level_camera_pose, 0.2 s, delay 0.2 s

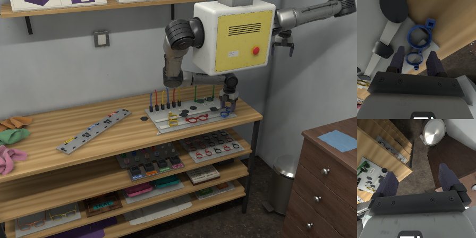R 608 653 1862, 0 100 0, 98 0 -18, 94. L 288 910 1671, 0 100 1, 81 0 -59, 52. Base. Camera 959, 0 51 86, 100 0 0
R652663716500600500598500482094 L572728668500600501581500441052 B500500500

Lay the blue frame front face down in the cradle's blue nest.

L572733668
